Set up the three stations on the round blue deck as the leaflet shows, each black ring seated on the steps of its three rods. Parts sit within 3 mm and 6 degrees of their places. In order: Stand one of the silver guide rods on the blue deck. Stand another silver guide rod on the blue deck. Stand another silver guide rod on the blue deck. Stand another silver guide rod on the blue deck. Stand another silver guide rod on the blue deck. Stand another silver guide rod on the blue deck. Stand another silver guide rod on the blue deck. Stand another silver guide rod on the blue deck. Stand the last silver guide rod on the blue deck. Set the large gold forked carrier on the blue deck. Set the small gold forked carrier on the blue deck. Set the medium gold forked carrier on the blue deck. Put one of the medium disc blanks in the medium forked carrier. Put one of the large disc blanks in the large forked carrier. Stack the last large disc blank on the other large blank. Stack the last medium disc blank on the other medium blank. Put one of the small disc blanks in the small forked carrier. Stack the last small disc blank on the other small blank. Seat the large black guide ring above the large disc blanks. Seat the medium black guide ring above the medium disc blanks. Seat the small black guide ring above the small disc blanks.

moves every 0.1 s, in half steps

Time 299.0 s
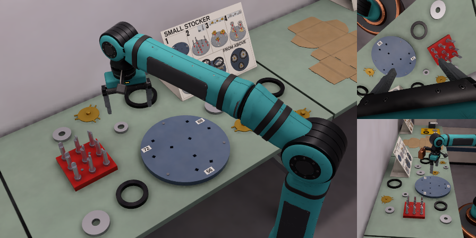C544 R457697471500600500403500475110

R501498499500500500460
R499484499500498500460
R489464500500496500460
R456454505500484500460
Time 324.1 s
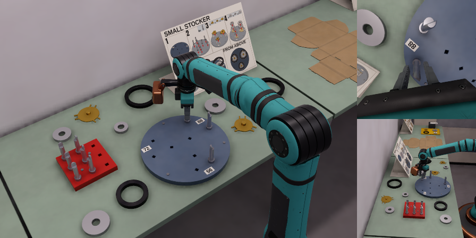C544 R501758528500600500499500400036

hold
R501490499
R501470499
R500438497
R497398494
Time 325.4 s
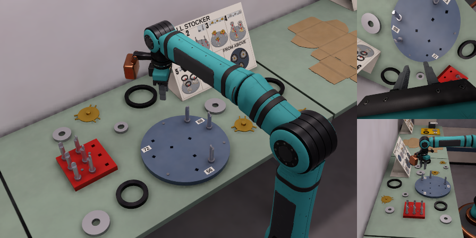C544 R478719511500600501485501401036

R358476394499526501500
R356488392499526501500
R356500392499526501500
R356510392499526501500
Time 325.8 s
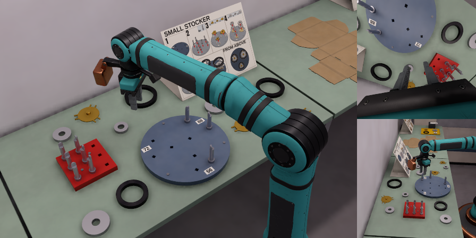C544 R456716495500600501471501404036

R356522392499526501500
R361534394499526501500
R365554398499524501500
R376578406499522501500
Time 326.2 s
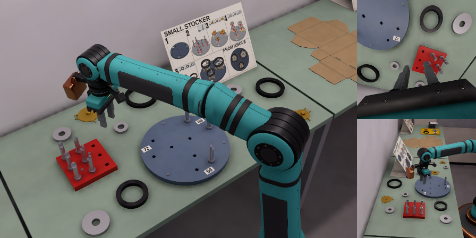C544 R434721478500600500458501409036

R393606420499520501500
R423632441499514501500
R452646461499510501500
R476640479
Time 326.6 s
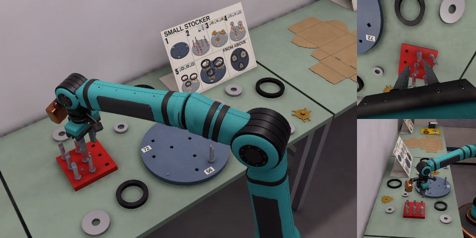C544 R419739468500600500450500413036

R491620489
R499588496
R503558497
R501534499
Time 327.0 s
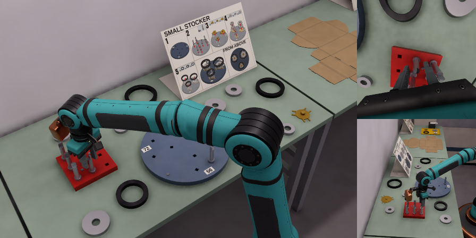C544 R418756467500600500449500414036

R503518500
hold
hold
hold
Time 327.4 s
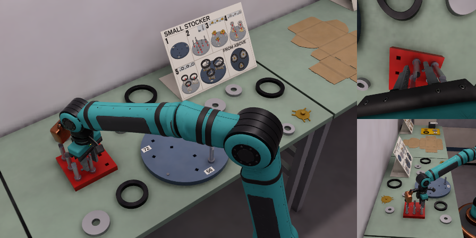C544 R418758467500600500449500414036

R501498499500500500464
hold
hold
R503498497
hold
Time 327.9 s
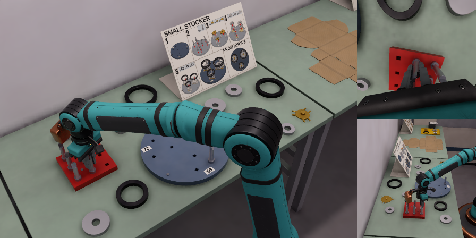C544 R418758467500600500449500414015

R503478497
R503454500
R503412500
R510378501501498501500
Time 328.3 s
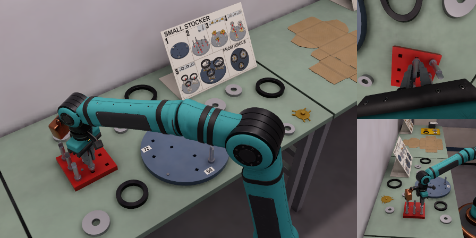C544 R418751467500600500449500414015

R550386518501492501500
R598422540500484500500
R640462560500476500500
R660482568500472500500
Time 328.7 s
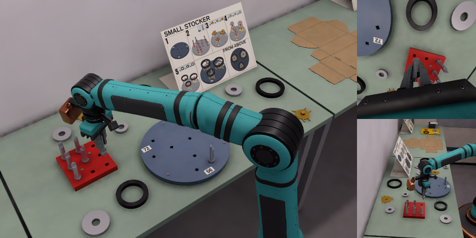C544 R432739473499600500457499410015

R667490569501470499500
R670494569501470499500
R670496572501470499500
R672498574501472499500
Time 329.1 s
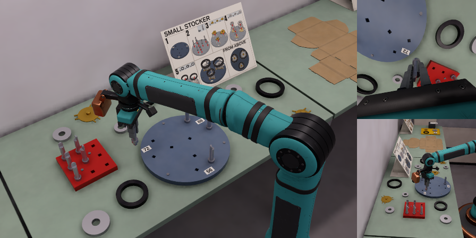C544 R459738485499600500472499404015

R672498574501472499500
R673498572501470499500
R672502571501470499500
R667508569501470499500
